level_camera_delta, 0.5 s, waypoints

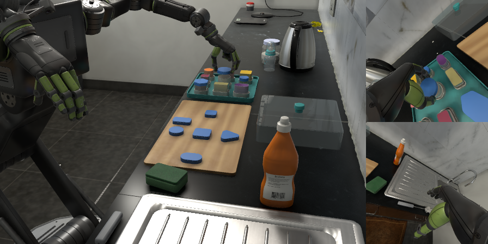R -247 311 737, 0 100 0, 87 0 -50, 96, tips 15 -12 123, 21 106 124, 4 106 125, -13 107 122, -28 104 102. L 158 517 1572, 0 100 1, -97 -1 25, 49, tips 15 -15 124, 24 -78 125, 6 -80 125, -10 -42 56, -22 -42 51. Base. Camera 602, -1 43 90, 100 1 0

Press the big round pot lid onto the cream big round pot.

R500500500t500500500 L501525500500500499485t503469493i498515498m500517496r500501501l500500500 B500500500
